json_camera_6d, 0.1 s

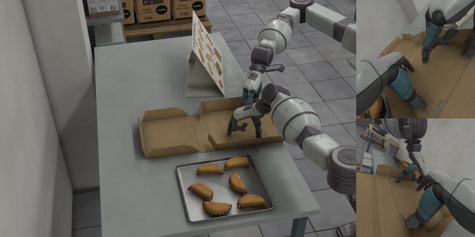R 309 -39 1940, -12 94 33, -50 23 -83, 69, tips 22 -3 153, 21 118 155, 9 54 93. L 276 63 1862, 5 80 60, 95 14 -26, 71, tips 20 5 154, 21 -120 155, 9 -54 90. Base. Camera 1195, -5 -80 -60
{"right": {"position": [0.309, -0.039, 1.940], "rotation": [0.858, 0.264, -0.440, -0.499, 0.234, -0.834], "gripper": 0.069, "thumb": [0.022, -0.003, 0.153], "index": [0.021, 0.118, 0.155], "middle": [0.009, 0.054, 0.093]}, "left": {"position": [0.276, 0.063, 1.862], "rotation": [0.296, -0.582, 0.758, 0.954, 0.142, -0.263], "gripper": 0.071, "thumb": [0.020, 0.005, 0.154], "index": [0.021, -0.120, 0.155], "middle": [0.009, -0.054, 0.090]}, "base": [0.000, 0.000, 0.000]}

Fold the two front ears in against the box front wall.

{"right": {"position": [0.287, -0.039, 1.942], "rotation": [0.858, 0.266, -0.440, -0.500, 0.232, -0.835], "gripper": 0.067, "thumb": [0.021, -0.001, 0.154], "index": [0.021, 0.118, 0.155], "middle": [0.009, 0.054, 0.093]}, "left": {"position": [0.277, 0.073, 1.868], "rotation": [0.295, -0.580, 0.759, 0.954, 0.139, -0.265], "gripper": 0.056, "thumb": [0.021, -0.001, 0.154], "index": [0.022, -0.115, 0.156], "middle": [0.009, -0.054, 0.086]}, "base": [0.000, 0.000, 0.000]}
